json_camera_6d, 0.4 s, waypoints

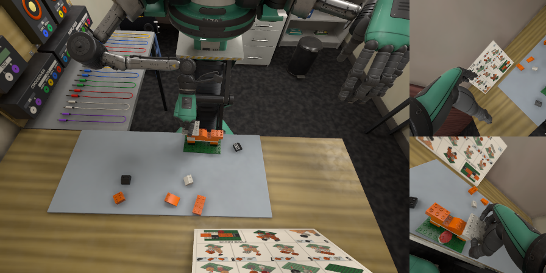R -53 -36 739, -4 54 84, -5 84 -54, 33, tips 15 14 109, 16 79 109, 6 45 63, -10 43 56, -22 41 51. L 280 -124 384, -3 53 85, 28 -81 51, 96, tips 15 12 123, 21 -106 124, 4 -106 125, -13 -107 122, -28 -104 102. Base. Camera 739, 3 -53 -85
{"right": {"position": [-0.053, -0.036, 0.739], "rotation": [0.998, 0.066, 0.004, -0.053, 0.840, -0.540], "gripper": 0.033, "thumb": [0.015, 0.014, 0.109], "index": [0.016, 0.079, 0.109], "middle": [0.006, 0.045, 0.063], "ring": [-0.010, 0.043, 0.056], "little": [-0.022, 0.041, 0.051]}, "left": {"position": [0.280, -0.124, 0.384], "rotation": [-0.960, -0.254, 0.121, 0.280, -0.812, 0.512], "gripper": 0.096, "thumb": [0.015, 0.012, 0.123], "index": [0.021, -0.106, 0.124], "middle": [0.004, -0.106, 0.125], "ring": [-0.013, -0.107, 0.122], "little": [-0.028, -0.104, 0.102]}, "base": [0.000, 0.000, 0.000]}

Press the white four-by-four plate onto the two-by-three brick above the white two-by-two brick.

{"right": {"position": [-0.053, -0.032, 0.747], "rotation": [0.998, 0.066, 0.005, -0.053, 0.842, -0.537], "gripper": 0.018, "thumb": [0.016, 0.024, 0.107], "index": [0.017, 0.070, 0.107], "middle": [0.006, 0.045, 0.063], "ring": [-0.010, 0.043, 0.057], "little": [-0.021, 0.042, 0.051]}, "left": {"position": [0.280, -0.124, 0.385], "rotation": [-0.959, -0.254, 0.122, 0.280, -0.813, 0.511], "gripper": 0.096, "thumb": [0.015, 0.012, 0.123], "index": [0.021, -0.106, 0.124], "middle": [0.004, -0.106, 0.125], "ring": [-0.013, -0.107, 0.122], "little": [-0.028, -0.104, 0.102]}, "base": [0.000, 0.000, 0.000]}
